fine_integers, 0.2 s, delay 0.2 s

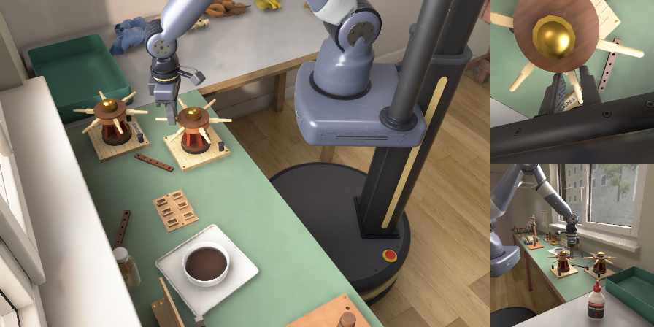R 502 100 111, 0 0 -100, 1 100 0, 22. Base. Camera 302 968 833, 1 -70 -72, -100 -2 1
50178,9962,11112,-81,-31370,-51,2192,0,0,0

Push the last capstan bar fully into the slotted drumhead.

50548,9985,15485,-77,-31373,-51,2192,17,7,5
